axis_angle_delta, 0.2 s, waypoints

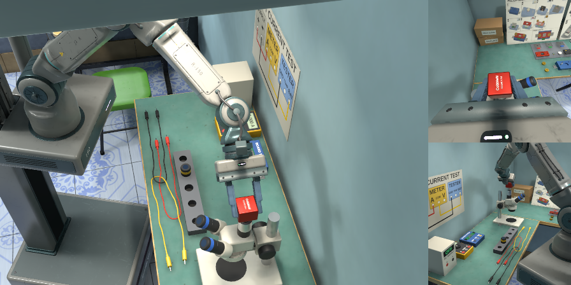R 664 -307 1101, 27 -72 -64, -94 -35 0, 46. Camera 686 -938 2056, -10 65 -75, 99 16 1

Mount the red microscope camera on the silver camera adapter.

position: 0.0 0.0 -0.6; rotation: 0.75 0.34 0.56 0.1; gripper: 3.2
